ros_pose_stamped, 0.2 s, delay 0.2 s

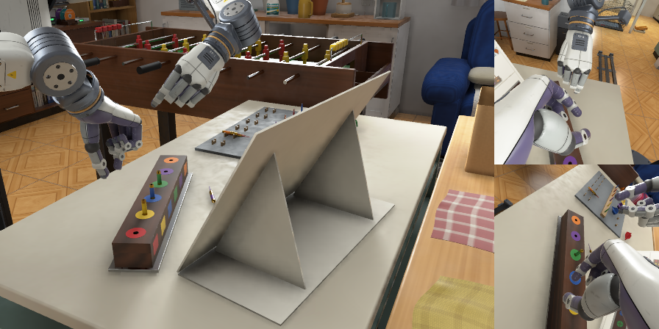R 397 -243 134, 0 0 -100, 25 97 0, 10, tips 15 29 124, 15 64 125, 6 43 74, -10 40 66, -22 39 60. L 439 -94 211, -71 -8 -70, -10 99 -1, 10, tips 15 -29 125, 15 -64 125, 6 -44 75, -10 -40 66, -21 -39 60. Base. Camera 730 -928 448, -13 91 -40, 99 14 0
right_pose: {position: {x: 0.3972, y: -0.2427, z: 0.1335}, orientation: {x: -0.125, y: -0.992, z: 0.000, w: 0.001}}
right_gripper: {position: 0.0096}
right_thumb: {thumb_x: 0.0152, thumb_y: 0.0293, thumb_z: 0.1242}
right_index: {index_x: 0.0154, index_y: 0.0645, index_z: 0.1254}
right_middle: {middle_x: 0.0061, middle_y: 0.0434, middle_z: 0.0741}
right_ring: {ring_x: -0.0100, ring_y: 0.0405, ring_z: 0.0662}
right_little: {little_x: -0.0215, little_y: 0.0388, little_z: 0.0599}
left_pose: {position: {x: 0.4392, y: -0.0939, z: 0.2112}, orientation: {x: 0.045, y: -0.921, z: 0.023, w: 0.387}}
left_gripper: {position: 0.0100}
left_thumb: {thumb_x: 0.0151, thumb_y: -0.0288, thumb_z: 0.1247}
left_index: {index_x: 0.0154, index_y: -0.0640, index_z: 0.1249}
left_middle: {middle_x: 0.0064, middle_y: -0.0437, middle_z: 0.0747}
left_ring: {ring_x: -0.0097, ring_y: -0.0404, ring_z: 0.0657}
left_little: {little_x: -0.0213, little_y: -0.0391, little_z: 0.0596}
base: {forward: 0.0000, left: 0.0000, turn_left: 0.000}

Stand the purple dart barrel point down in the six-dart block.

right_pose: {position: {x: 0.3970, y: -0.2418, z: 0.1337}, orientation: {x: -0.125, y: -0.992, z: 0.001, w: 0.001}}
right_gripper: {position: 0.0094}
right_thumb: {thumb_x: 0.0152, thumb_y: 0.0291, thumb_z: 0.1242}
right_index: {index_x: 0.0154, index_y: 0.0644, index_z: 0.1250}
right_middle: {middle_x: 0.0060, middle_y: 0.0434, middle_z: 0.0736}
right_ring: {ring_x: -0.0101, ring_y: 0.0408, ring_z: 0.0658}
right_little: {little_x: -0.0211, little_y: 0.0388, little_z: 0.0602}
left_pose: {position: {x: 0.4389, y: -0.0928, z: 0.2114}, orientation: {x: 0.045, y: -0.921, z: 0.024, w: 0.387}}
left_gripper: {position: 0.0106}
left_thumb: {thumb_x: 0.0151, thumb_y: -0.0287, thumb_z: 0.1248}
left_index: {index_x: 0.0152, index_y: -0.0644, index_z: 0.1249}
left_middle: {middle_x: 0.0063, middle_y: -0.0436, middle_z: 0.0746}
left_ring: {ring_x: -0.0098, ring_y: -0.0408, ring_z: 0.0649}
left_little: {little_x: -0.0209, little_y: -0.0391, little_z: 0.0595}
base: {forward: 0.0119, left: 0.0338, turn_left: -0.129}
